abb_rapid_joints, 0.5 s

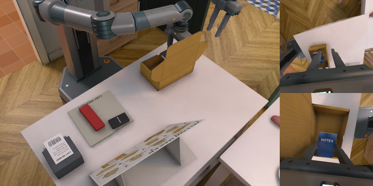R joints 105 -4 -95 63 106 -92 -15, 654 114 113, 0 0 -100, -99 16 0, 74. L joints 110 22 -87 40 107 -108 -76, 758 246 256, -3 -21 -98, 99 -16 0, 45. Torso joints 554. Base. Camera 1187 -677 1021, -42 43 -80, 69 72 3
T_ROB_R: MoveAbsJ [104.9,-3.5,-95.0,62.8,105.6,-91.5,-14.9], vmax, fine, tool0;
T_ROB_R: g_MoveTo 74.4;
T_ROB_L: MoveAbsJ [110.1,22.3,-87.2,40.5,106.8,-108.0,-75.7], vmax, fine, tool0;
T_ROB_L: g_MoveTo 44.6;
Set_torso [553.8];
Set_base [0.0,0.0,0.0];

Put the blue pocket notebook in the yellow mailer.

T_ROB_R: MoveAbsJ [99.8,-2.9,-97.9,65.8,102.1,-86.4,-13.6], vmax, fine, tool0;
T_ROB_R: g_MoveTo 68.4;
Set_base [-0.1,-0.1,0.0];
